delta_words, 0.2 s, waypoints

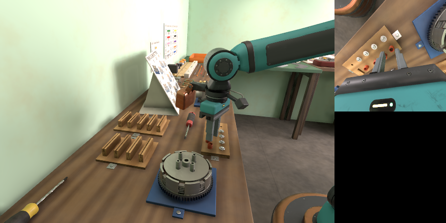R 149 316 554, 0 100 0, -62 0 -78, 28. Camera 371, 0 39 92, 100 -1 0

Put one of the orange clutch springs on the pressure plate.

R left 3 down 17 near 3
